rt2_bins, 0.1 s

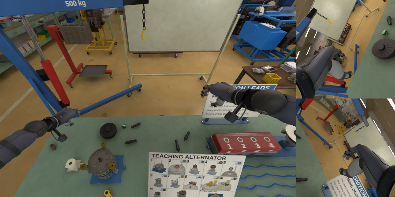R 501 -300 1203, 40 -7 -92, 80 51 31, 39, tips 15 20 124, 24 74 126, 6 74 126, -10 40 66, -21 39 60. L 545 414 1012, 39 16 -91, -82 52 -26, 32, tips 15 -14 124, 15 -79 125, 6 -43 74, -9 -40 66, -21 -39 59. Base. Camera 131 -3 1603, 69 -2 -72, -3 -100 0

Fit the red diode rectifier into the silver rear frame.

0 128 128 128 128 128 128 151 128 128 128 128 128 128 128 128 128 128 128 128 128 128 128 129 135 128 123 127 142 171 128 128 128 128 128 128 128 128 128 128 128 128 128 128 128 128 128 128
